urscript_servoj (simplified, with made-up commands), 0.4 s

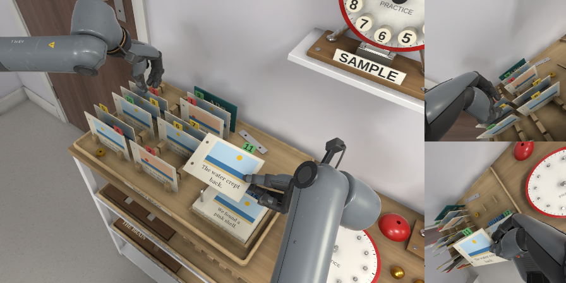R joints 31 40 -15 90 86 -86 90, 599 -150 169, -24 95 -22, 42 -11 -90, 0, tips 16 42 123, 24 56 124, 6 55 124, -13 42 56. L joints 48 59 -47 111 45 -80 63, 624 194 211, -5 -1 -100, -99 -12 5, 13, tips 17 -32 124, 25 -62 125, 6 -61 125, -13 -40 67. Torso joints 638. Base. Camera 252 -340 727, 50 43 -75, 67 -74 2
right: servoj([0.5360, 0.7033, -0.2645, 1.5731, 1.5009, -1.5024, 1.5651])
right: rq_move(255)
right: set_thumb([0.016, 0.042, 0.123])
right: set_index([0.024, 0.056, 0.124])
right: set_middle([0.006, 0.055, 0.124])
right: set_ring([-0.013, 0.042, 0.056])
left: servoj([0.8400, 1.0307, -0.8184, 1.9432, 0.7845, -1.4045, 1.1018])
left: rq_move(220)
left: set_thumb([0.017, -0.032, 0.124])
left: set_index([0.025, -0.062, 0.125])
left: set_middle([0.006, -0.061, 0.125])
left: set_ring([-0.013, -0.040, 0.067])
set_torso([0.638])
set_base([0.000, 0.000, 0.0000])

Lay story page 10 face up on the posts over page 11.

right: servoj([0.6163, 0.7041, -0.3200, 1.3784, 1.5423, -1.6480, 1.6169])
right: set_thumb([0.021, 0.073, 0.106])
right: set_index([0.023, 0.039, 0.117])
right: set_middle([0.006, 0.040, 0.116])
left: servoj([0.5853, 1.2149, -0.7532, 2.0370, 0.6166, -1.1539, 1.1200])
left: rq_move(219)
left: set_thumb([0.017, -0.031, 0.124])
set_base([0.000, 0.000, -0.0001])
